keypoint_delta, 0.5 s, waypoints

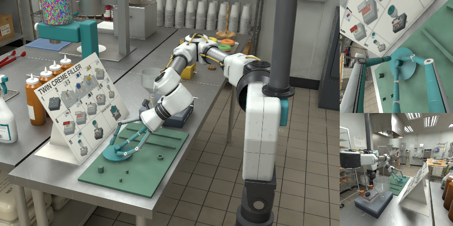R -169 766 1201, -74 67 -1, 67 74 2, 35, tips 0 -24 200, 21 12 199, -21 12 199. Base. Camera 808, 1 46 89, 100 -2 0

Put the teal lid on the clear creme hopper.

R499502500507507501492491500t500507500i496498500m505498500 B500500500
